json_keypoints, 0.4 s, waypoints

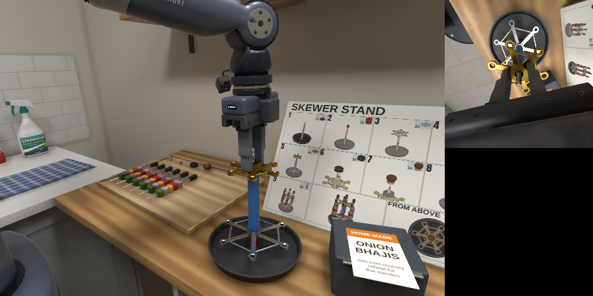R 465 -263 1109, 0 -1 -100, 100 2 0, 29. Base. Camera 103 -505 1272, 72 63 -30, 64 -76 -5
{"arm": {"points": [465.1, -261.5, 1229.2, 440.3, -263.2, 1109.3, 488.9, -262.0, 1109.1]}, "base": [0.0, 0.0, 0.000]}

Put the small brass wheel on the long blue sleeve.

{"arm": {"points": [465.5, -262.1, 1230.0, 433.2, -263.4, 1110.2, 495.9, -261.8, 1109.7]}, "base": [0.7, 0.5, 0.001]}
